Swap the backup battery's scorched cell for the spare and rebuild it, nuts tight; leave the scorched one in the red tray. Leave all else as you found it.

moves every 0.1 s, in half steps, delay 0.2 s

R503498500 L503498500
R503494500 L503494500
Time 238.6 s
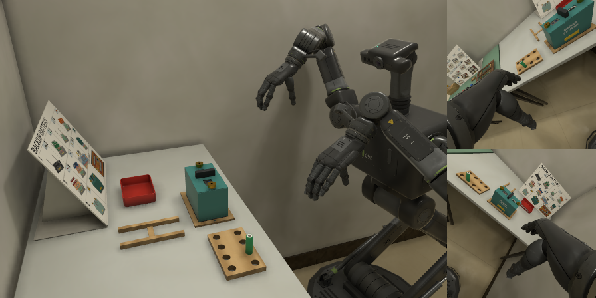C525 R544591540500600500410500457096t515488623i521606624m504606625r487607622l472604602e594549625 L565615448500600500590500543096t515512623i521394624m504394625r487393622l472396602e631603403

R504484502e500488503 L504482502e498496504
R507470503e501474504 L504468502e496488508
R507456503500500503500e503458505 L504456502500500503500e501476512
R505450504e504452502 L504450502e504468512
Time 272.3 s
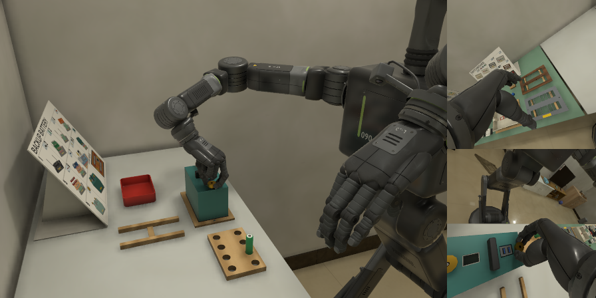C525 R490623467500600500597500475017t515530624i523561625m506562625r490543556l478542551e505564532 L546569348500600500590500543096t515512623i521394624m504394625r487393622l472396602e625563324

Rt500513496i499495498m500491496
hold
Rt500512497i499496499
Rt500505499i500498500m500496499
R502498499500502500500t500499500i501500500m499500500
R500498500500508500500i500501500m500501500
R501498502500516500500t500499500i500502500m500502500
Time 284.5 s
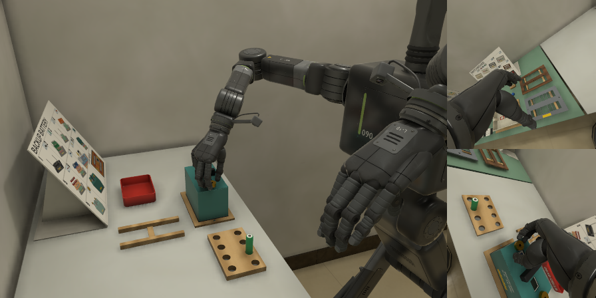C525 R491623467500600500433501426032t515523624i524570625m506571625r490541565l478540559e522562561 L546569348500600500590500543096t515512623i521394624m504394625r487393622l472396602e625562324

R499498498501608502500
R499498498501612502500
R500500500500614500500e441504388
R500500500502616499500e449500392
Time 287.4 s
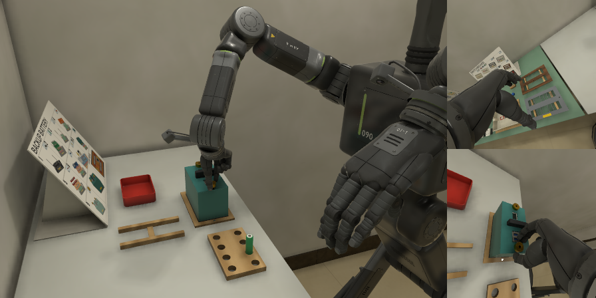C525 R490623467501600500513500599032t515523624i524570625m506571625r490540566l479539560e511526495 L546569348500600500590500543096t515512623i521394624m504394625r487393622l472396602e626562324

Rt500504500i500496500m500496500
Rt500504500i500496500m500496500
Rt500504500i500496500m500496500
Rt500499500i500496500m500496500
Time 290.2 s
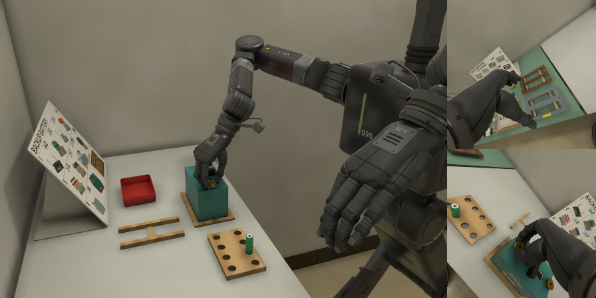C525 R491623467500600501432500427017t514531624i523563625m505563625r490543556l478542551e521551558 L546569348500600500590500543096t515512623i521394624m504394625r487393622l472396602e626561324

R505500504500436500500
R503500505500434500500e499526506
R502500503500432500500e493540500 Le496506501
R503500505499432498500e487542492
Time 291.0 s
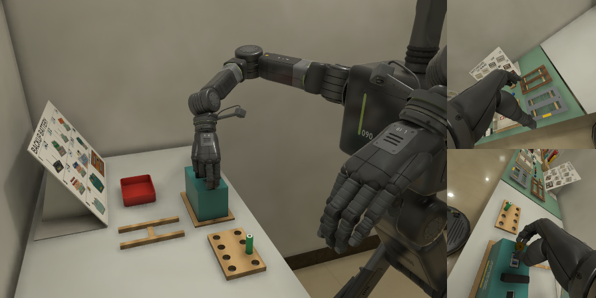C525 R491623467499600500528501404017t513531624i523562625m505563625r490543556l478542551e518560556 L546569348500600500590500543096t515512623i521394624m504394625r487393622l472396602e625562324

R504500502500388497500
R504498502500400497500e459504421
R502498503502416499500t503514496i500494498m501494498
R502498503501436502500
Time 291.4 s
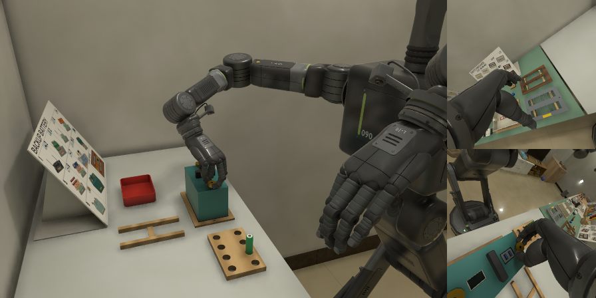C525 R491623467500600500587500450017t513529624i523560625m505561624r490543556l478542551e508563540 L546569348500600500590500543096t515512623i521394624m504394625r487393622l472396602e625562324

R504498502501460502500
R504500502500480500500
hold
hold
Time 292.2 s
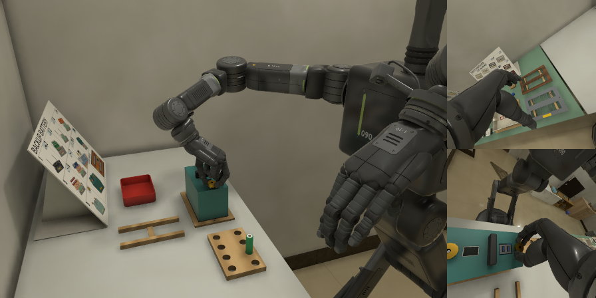C525 R490623467500600499598500482017t514529624i524560624m506561624r490543556l478542551e505563532 L546569348500600500590500543096t515512623i521394624m504394625r487393622l472396602e625562324

hold
R501498502500500500500
hold
hold
hold
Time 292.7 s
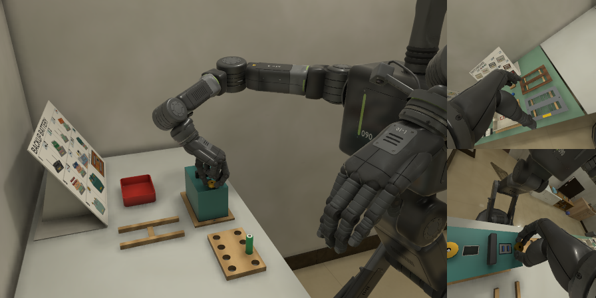C525 R490623467500600499598500482017t514529624i524561625m506561625r490543556l478542551e505563531 L546569348500600500590500543096t515512623i521394624m504394625r487393622l472396602e625562324

hold
R504498502501502502500t501508498i499497499m500497499
R505500504501506502500t500501500i500499500m500499500
R505500504501512502500t500499500i500501500m500501500
R503498505500520500500t500499500i500502500m500502500
R502498503500540500500t501499500i500503500m500503500
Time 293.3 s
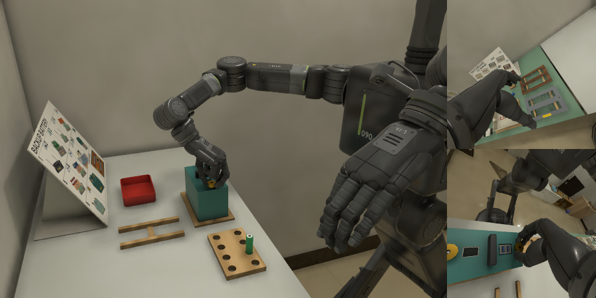C525 R491623467499600500598501478020t514527624i524561625m506562625r490543556l478542551e505563533 L546569348500600500590500543096t515512623i521394624m504394625r487393622l472396602e625562324

R502498503500560500500t501499500i500504500m500503500
R501496502500586500500t501496499i500506500m500506500r500499502l500499501e533496572
R501496502498602501500t500497500i500506501r500498506l501498505
R501496502498612501500t500498500m500504500r500499505l500498504
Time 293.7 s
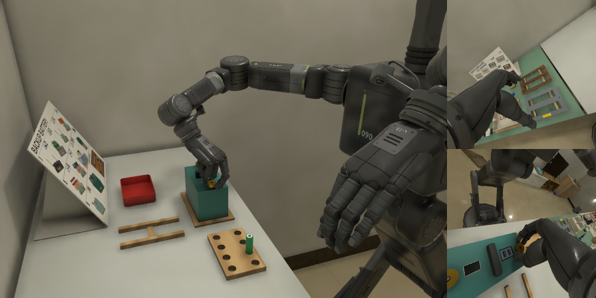C525 R491623467499600501581501441026t515525624i524566625m507566625r490543556l478542551e509563542 L546569348500600500590500543096t515512623i521394624m504394625r487393622l472396602e625563324

R503498500497612500500r500499503l501498504e552490578
R502498499497604500500r500500502l501499504
R502496499498592501500r500500502l501500504
R500498500500582503500r500500502
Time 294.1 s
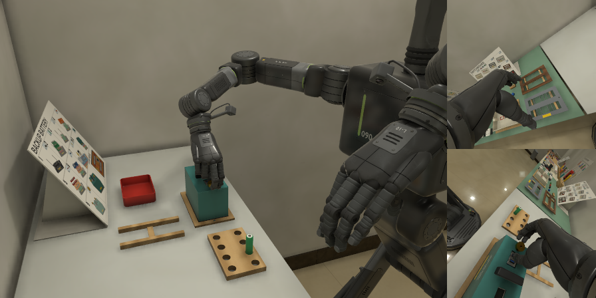C525 R491623467500600501517501401032t515523624i524570626m507570625r490541562l479539556e519561557 L546569348500600500590500543096t515512623i521394624m504394625r487393622l472396602e625562324

R500498500498578501500r500500502l500500502
R502498499498574501500r500500502
R503498500500574500500
R502498499500578500500r500499501
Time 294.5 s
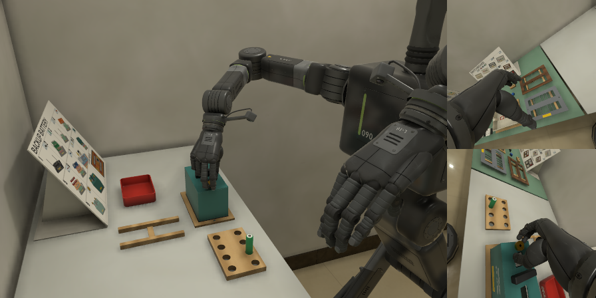C525 R491623467500600501462501407032t515523624i524570626m507570625r490541564l479539560e523561563 L546569348500600500590500543096t515512623i521394624m504394625r487393622l472396602e625562324

R499498498498582501500r500499501
R499498498498586501500
R500498500498596501500e455498446
R500498500500606500500
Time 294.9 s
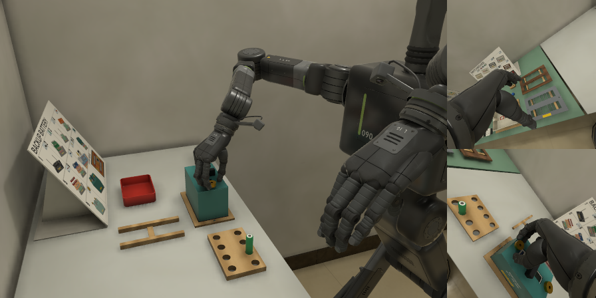C525 R491623467500600500418500442032t515523624i524570626m507570625r490540566l479539560e521561559 L546569348500600500590500543096t515512623i521394624m504394625r487393622l472396602e625562324

R499498498501614502500e432494396
R499500498503614500500
R500500500502616499500e448500383
R503500500502616499500e459480389 Le502500499
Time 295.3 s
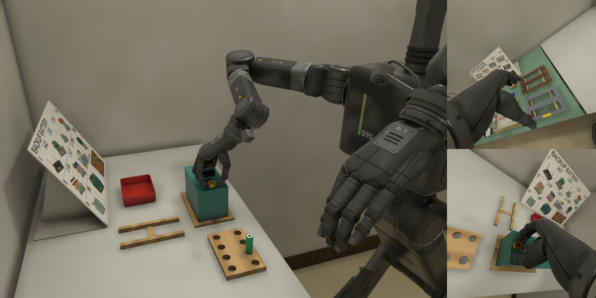C525 R491623467499600499401499516032t515523624i524570626m507570625r490540566l479539560e509561541 L546569348500600500590500543096t515512623i521394624m504394625r487393622l472396602e625562324

R503498500502614499500e473446395
R501498502502606499500e485436408
R501496502502576499500e494452436
R501496502502548499500e498470462
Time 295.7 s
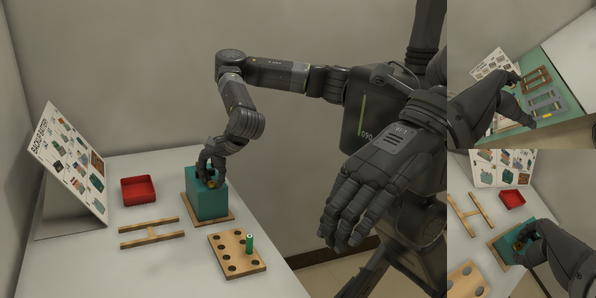C525 R491623467499600499442500581032t515523624i524570626m507570625r490540566l479539560e503553521 L546569348500600500590500543096t515512623i521394624m504394625r487393622l472396602e625563324

R502500503502532499500e500480476
R502500503500530500500e501482480
R502498503500528500500e502482482
R501498502499528498500e503478483
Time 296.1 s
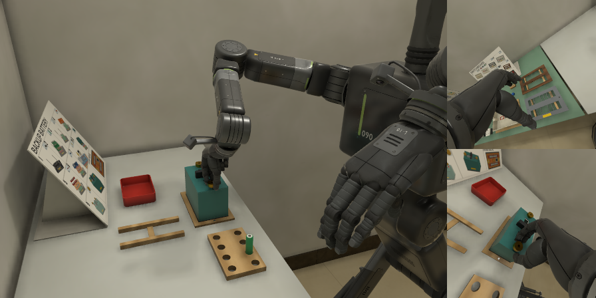C525 R491623467499600500468499595032t515523624i524570626m507570625r490540566l479539560e503548515 L546569348500600500590500543096t515512623i521394624m504394625r487393622l472396602e625562324

R504502499500528497500e513440459
R504500499500536497500e534386420
R501496502500548500500e553372395
R495490503498546501500e543418421
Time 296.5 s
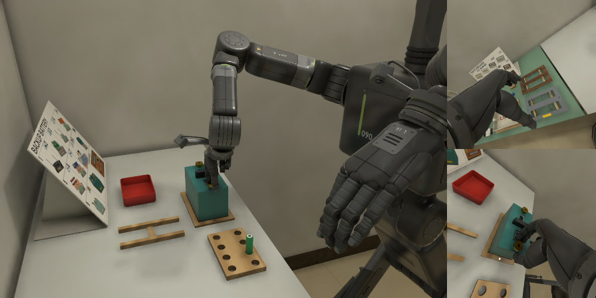C525 R491624467501600501488500599032t515523624i524570626m507570625r490540566l479539560e506536505 L546569348500600500590500543096t515512623i521394624m504394625r487393622l472396602e625562324

R495494503500526500500e518472466
R496498505499510498500
hold
R501500504499502498500
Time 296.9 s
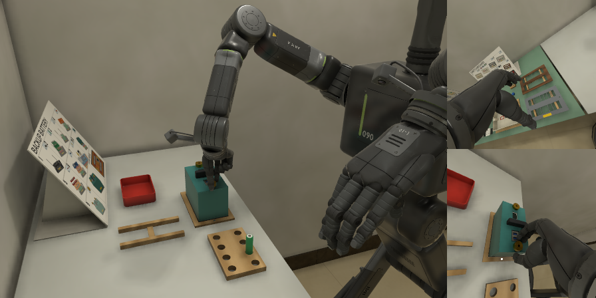C525 R490623466500600500510500599032t515523624i524570626m507570625r490540566l479539560e511525495 L546569348500600500590500543096t515512623i521394624m504394625r487393622l472396602e625562324

hold
R503498500
hold
hold
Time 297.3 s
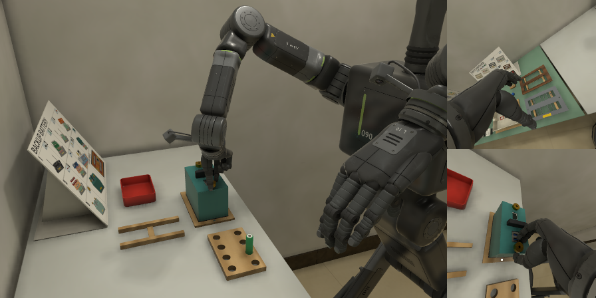C525 R490623467501600500511500599032t515523624i524570626m507570625r490540566l479539560e511526496 L546569348500600500590500543096t515512623i521394624m504394625r487393622l472396602e625562324

hold
hold
R501498504
R502498506
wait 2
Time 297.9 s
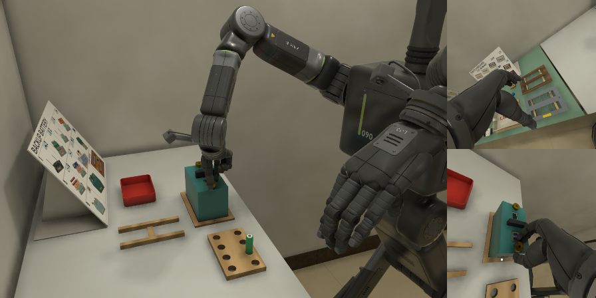C525 R490623467501600500511500599032t515523624i524570626m507570625r490540566l479539560e511526496 L546569348500600500590500543096t515512623i521394624m504394625r487393622l472396602e625562324

hold
Rt500504500i499495500m500496500
Rt500505500i499494500
Ri500494499m500496500
Rt500504500i500494499m500496500
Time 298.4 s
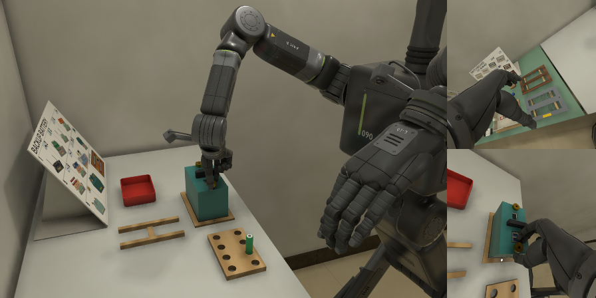C525 R490623467501600500511500599026t515526624i524566626m507567625r490540566l479539560e511526496 L546569348500600500590500543096t515512623i521394624m504394625r487393622l472396602e625562324

Rt500499500i500495500m500496500
Rm500496501
Ri500502500m500496500
Rm500495500
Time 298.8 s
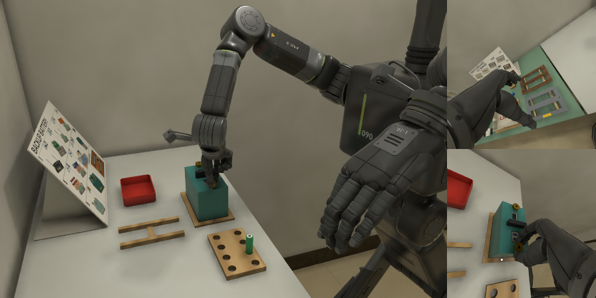C525 R490623467501600500511500599021t515526625i524561626m507563625r490540566l479539560e511525496 L546569348500600500590500543096t515512623i521394624m504394625r487393622l472396602e625562324

Rm500495500
Rt501502500i500500501m499500500
Rt501507499i500497500m500498499l500500499
Rt501509498i499496499m500497498r500500497l501500497
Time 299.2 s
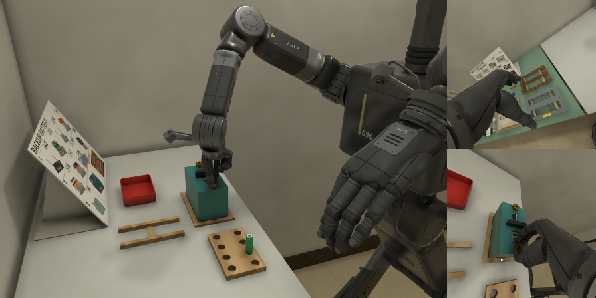C525 R490623467501600500511500599021t515525624i524563626m506559626r490540566l479539560e511526496 L546569348500600500590500543096t515512623i521394624m504394625r487393622l472396602e625562324

R501498502500494500500e498504504
R502498503500478500500t501509498i499496499m500494498r500500497l501500497e493512517
R501498504500458500500t501509498i500495498r500500497l501500497e486520536
R501498504500434500500t500511497i500494498m499493497e481532553
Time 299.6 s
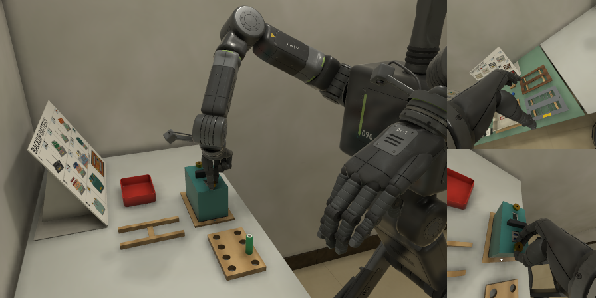C525 R490623467501600500505500600018t515528624i523562625m507560625r490540563l479539557e511526497 L546569348500600500590500543096t515512623i521394624m504394625r487393622l472396602e625562324

R500498503500414500500r500500497l500500498e479542571
R501500502498396501500t499512497r500501497l500500498e480556590
R501498502498388501500t499513496i499494498l500501498e488556601
R501498502498386501500t499515496i498493498m500493497r500501498l500501498e500550605
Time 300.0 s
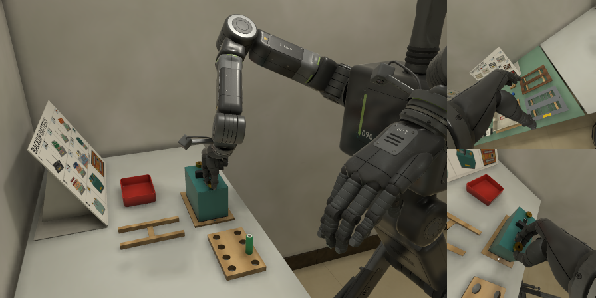C525 R490623467501600501450500586017t516528624i524561625m506558625r490540559l479539554e506535511 L546569348500600500590500543096t515512623i521394624m504394625r487393622l472396602e625562324

R501498502498384501500i498492498r500501498e514546615
R504498502498382501500l500501499e528546627
R504498502498382501500r499501499e542550634
R504498502499384498500
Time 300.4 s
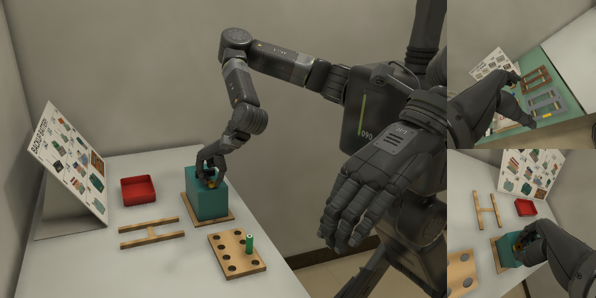C525 R490623467500600500402500522016t516529624i523562625m506558625r490541557l479540552e508545535 L546569348500600500590500543096t515512623i521394624m504394625r487393622l472396602e625562324

R504498502500386500500
R505498504500396500500t498514496i499491497m500492496r500502499l500501499
R505500504499406498500
R505500504498416497500e531500537
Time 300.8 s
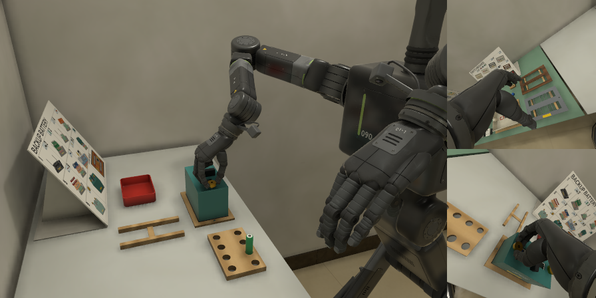C525 R490623467500600501415501447016t516530624i524562626m506559625r490542556l478541551e519552555 L546569348500600500590500543096t515512623i521394624m504394625r487393622l472396602e625562324

R502500503496426498500
R502500503499432498500e508506511
R502500503499434498500e500522503
R503500505499432498500e493532497
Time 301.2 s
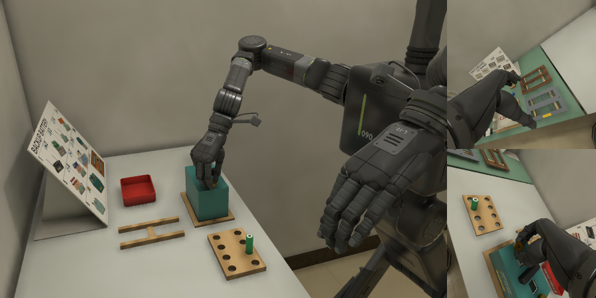C525 R490623467500600501456501410016t515530624i524562626m507560625r490543556l478542551e523552560 L546569348500600500590500543096t515512623i521394624m504394625r487393622l472396602e625562324

R503500505499430498500e486540490
R503500505499424498500e479542483
R502500506500412497500
R502500506500398497500
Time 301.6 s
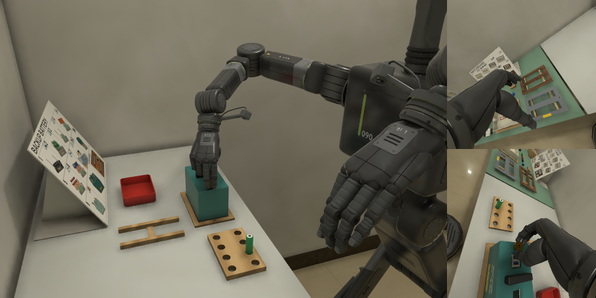C525 R490623467499600500504501400016t514530624i524562626m507561626r490543556l478542551e520559559 L546569348500600500590500543096t515512623i521394624m504394625r487393622l472396602e625562324

R502500503500390497500t501511497i498489497m499488496
R503500505500384497500
R503498505500392497500
R502498506500406497500e463504423
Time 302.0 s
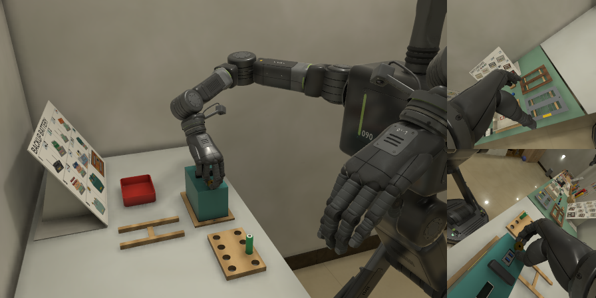C525 R490623467499600500571501430016t513530624i524562626m507561626r490543556l478542551e511563545 L546569348500600500590500543096t515512623i521394624m504394625r487393622l472396602e625562324

R502500506500428497500
R502500506502448499500t503514496i499492497m499490495
R500498507502470499500
R500498507502488499500
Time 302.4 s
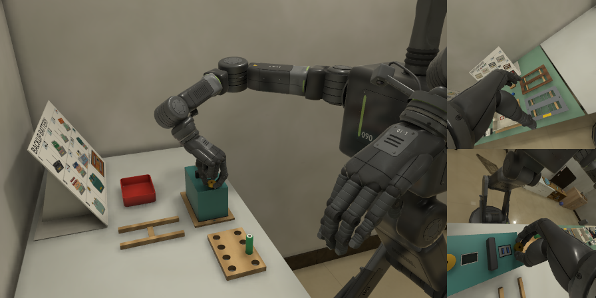C525 R490623467500600499597500477016t513529624i524560625m506559626r490543556l478542551e505564533 L546569348500600500590500543096t515512623i521394624m504394625r487393622l472396602e625563324

hold
hold
R501498504500500500500
hold
hold
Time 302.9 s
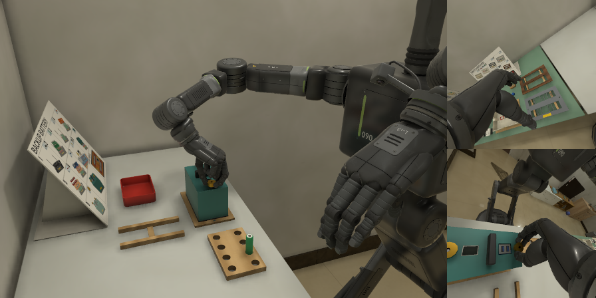C525 R490623467500600499598500483016t513529624i524560625m506559625r490543556l478542551e505564532 L546569348500600500590500543096t515512623i521394624m504394625r487393622l472396602e625563324

R501498504
Rt502511497i499495498m500494497
R501500504502502499500t501503499i500498499m500498499
R501500504502506499500t500499500i500501500m500501500
R501498504502512499500t500498500i500501500m500501500
R501498504502522499500t500498500i500502500m500501500
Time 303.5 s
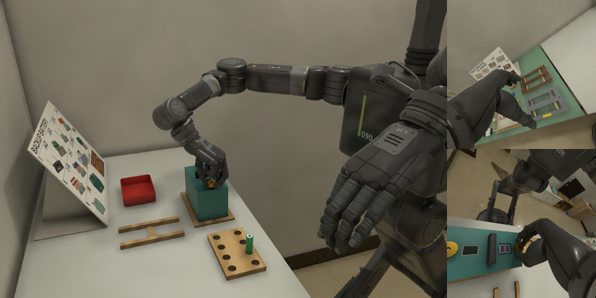C525 R490623467500600499598500482018t513528624i524561625m506560626r490543556l478542551e505564532 L546569348500600500590500543096t515512623i521394624m504394625r487393622l472396602e625563324

R501498504502542499500t500498500i500502500m500502500
R502498503502564499500t501494500i500507500m500507499r500499502l500499501
R502496503500590500500t501496500i500507500m500510499r500498503l500498504e532496570
R501496502500606500500t501498500m501509499r500498506l501497504
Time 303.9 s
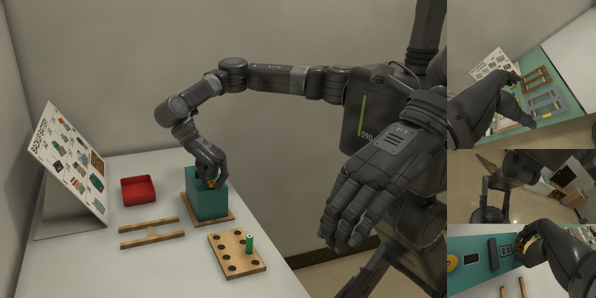C525 R490623467500600501590501456026t513525624i524565625m506565626r490543556l478542551e507565538 L546569348500600500590500543096t515512623i521394624m504394625r487393622l472396602e625563324

R503496500497614500500t501501500m501503500r500499504l501499505
R503500498497612500500m500499500
R502496499497604500500i499500500r500500502l500500502e546488563 Le499500498
R502496499497594500500r500500502l500500502
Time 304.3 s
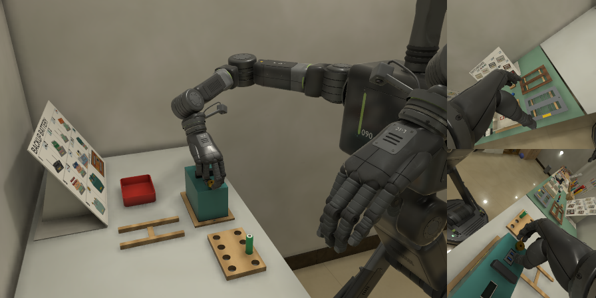C525 R490623468499600501535501406033t514523624i524570625m506572625r490541562l479539556e517564555 L546569348500600500590500543096t515512623i521394624m504394625r487393622l472396602e625562324

R503498498499586498500m500499500r500500502
R503498498500582500500r500500502l501500502
R502498499500578500500r500500502
R502498499498578501500
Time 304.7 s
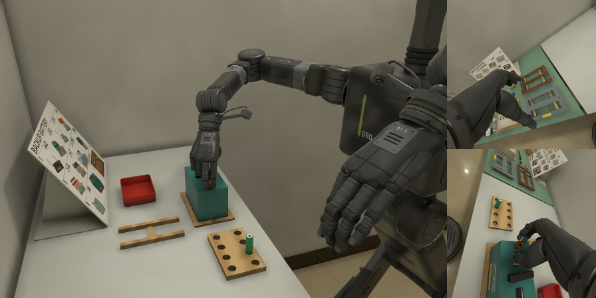C525 R490623468500600501473501404032t515523624i523570625m506570625r490541564l478539558e523562562 L546569348500600500590500543096t515512623i521394624m504394625r487393622l472396602e625562324

R500498500500580500500r500499501
R499498498500584500500r500499501
R499498498500592500500
R499498498501602502500e448496436
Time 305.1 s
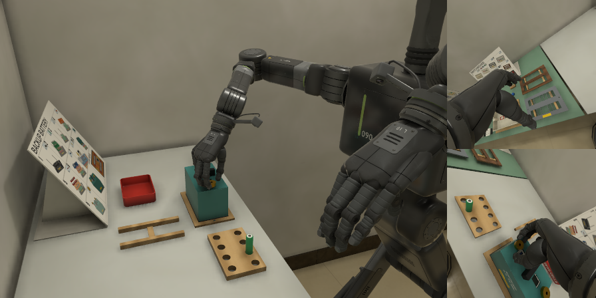C525 R491622468501600501426501433032t515523624i523570625m506570625r490540566l479539559e522562561 L546569348500600500590500543096t515512623i521394624m504394625r487393622l472396602e625562324

R499498498501608502500
R499498498501612502500e436492401
R500498500503616500500
R500498500503614500500e449496389
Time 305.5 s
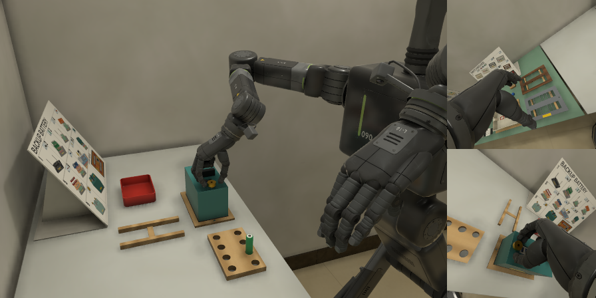C525 R490622467501600499400501501032t515523624i523570625m506570625r490540566l479539559e511561546 L546569348500600500590500543096t515512623i521394624m504394625r487393622l472396602e625562324

R503500500502614499500e462474393 Le497500500
R503500500503614498500e474444393
R501498502503614498500e486426400
R501500502503612498500e496430415
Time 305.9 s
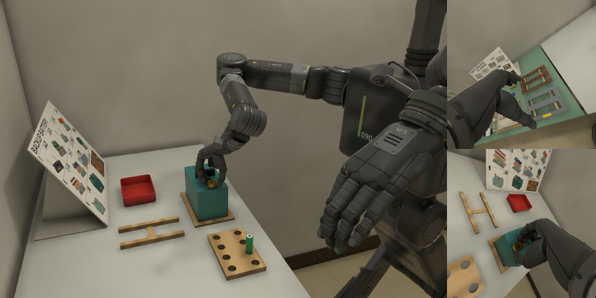C525 R490623467500600499431501572032t515523624i523570625m506570625r490540566l479539559e503556525 L546569348500600500590500543096t515512623i521394624m504394625r487393622l472396602e625562324

R501496502502590499500e502448440
R503498500502552499500e503470466
R509502496500524497500e514438454
R504500502499518498500e534394430
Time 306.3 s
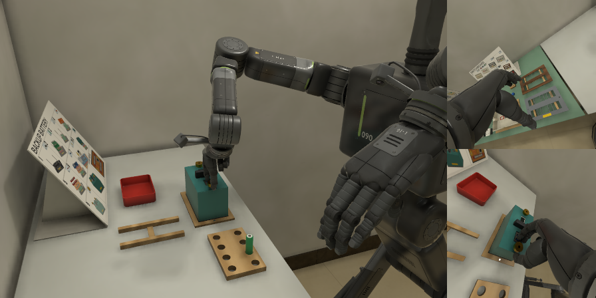C525 R490623467500600500485500599032t515523624i523570625m506570625r490540566l479539559e503546512 L546569348500600500590500543096t515512623i521394624m504394625r487393622l472396602e625562324

R496492505500522503500e535406442
R496492505500522503500e522452465
R501498504500518500500e512478472
R499500506499514498500e513478474
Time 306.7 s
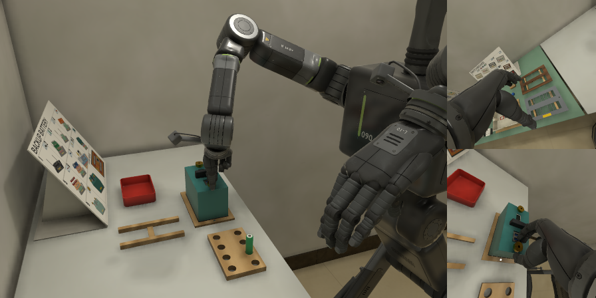C525 R490623467500600500499500600032t515523624i523570625m506570625r490540566l479539559e509530501 L546569348500600500590500543096t515512623i521394624m504394625r487393622l472396602e625562324

R500498503499508498500
hold
R502498503
hold
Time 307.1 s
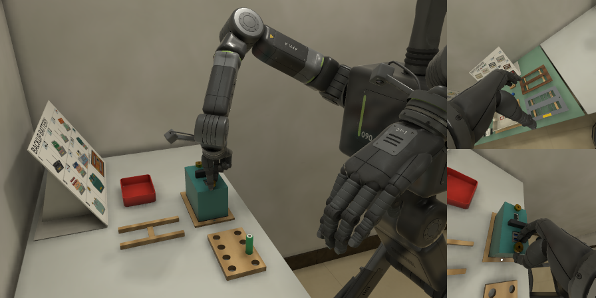C525 R490623467500600500506500600032t515523624i523570625m506570625r490540566l479539559e510527498 L546569348500600500590500543096t515512623i521394624m504394625r487393622l472396602e625562324

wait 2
Rt500504500i500496500m500495500
hold
Rt500504500i500496500m500495500
Rt500504500i500496500m500495500
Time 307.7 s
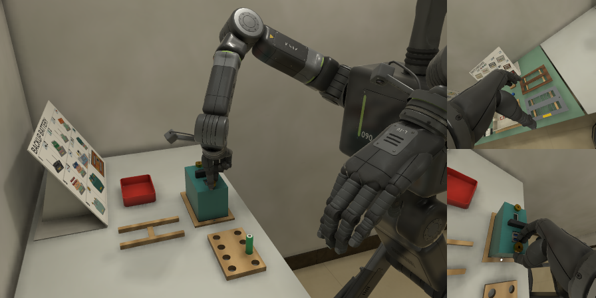C525 R490623467500600500506500600026t515526624i523567625m506567625r490540566l479539559e510527498 L546569348500600500590500543096t515512623i521394624m504394625r487393622l472396602e625562324

Rt500501500i500496500m500495500
Rt500499500i500496500m500495500
Ri500495500m500495500
Ri501500500m500495500
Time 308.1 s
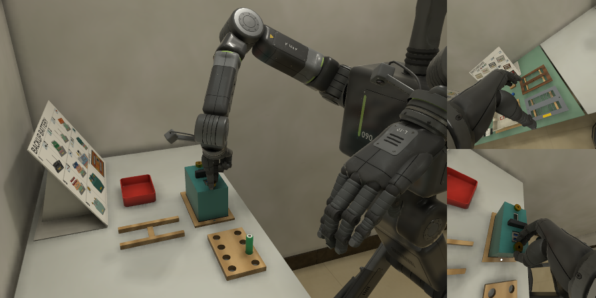C525 R490623467500600500506500600020t515527624i523563625m506561625r490540566l479539559e510527498 L546569348500600500590500543096t515512623i521394624m504394625r487393622l472396602e625562324

Rt501506499i500498499m500499499
Rt501512498i499496499m500497498r500500497l500500498
Rt501510498i499497499m500498498
Rt501510498i499496499m500496498r500500497l501500497
R502498503500494500500i499495498m500495497r500500497e496506505
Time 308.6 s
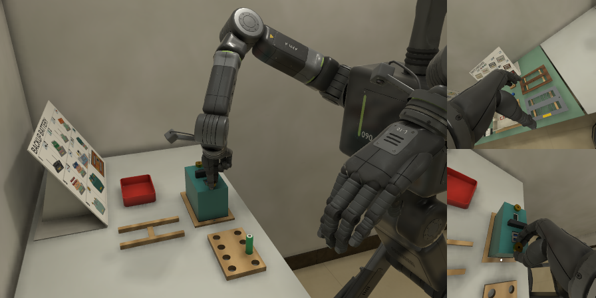C525 R490623467500600500506500600018t515528624i524562625m506560625r490540564l479539558e510527498 L546569348500600500590500543096t515512623i521394624m504394625r487393622l472396602e625562324

R502498503500478500500t501511497i499493498m500493497r500500497l501501498e491514519
R502500503500454500500t501512497m500494498r500500497l500500498e485526538
R501498504500430500500t500512497r500500497l500500498e481536557
R501498504500412500500t500513497i499493498l500500498e481548574
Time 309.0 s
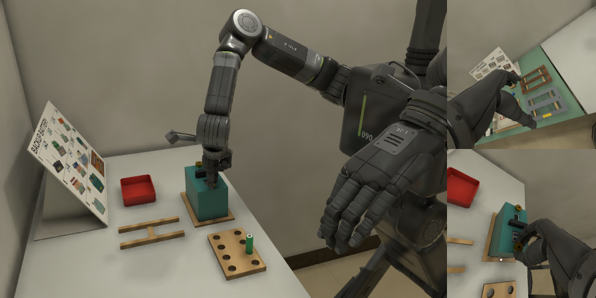C525 R490623467501600500496500600017t516529624i523562625m506559625r490540561l479540555e509530502 L546569348500600500590500543096t515512623i521394624m504394625r487393622l472396602e625562324

R500498503498398501500t500515496i499492498m499493498r500501497l500501498e486550585
R501498502498390501500t500516495i499491497m499493497l500501498e496542593
R501498502498384501500e508534602
R501500502500384500500r499501499l500501499e517544615
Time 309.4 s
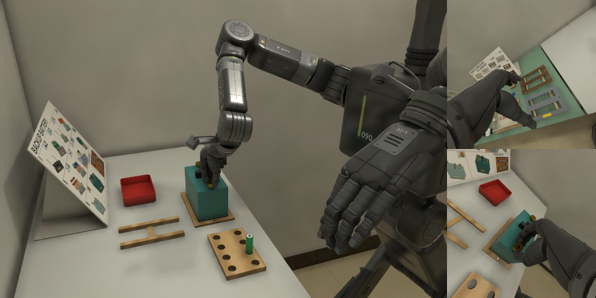C525 R490623467500600500437500577016t516529624i524562626m506559625r490540558l479540553e506539519 L546569348500600500590500543096t515512623i521394624m504394625r487393622l472396602e625562324

R504498502500384500500t499515496
R504498502500384500500e543550628
R504498502500384500500r500502499
R502498503497390500500
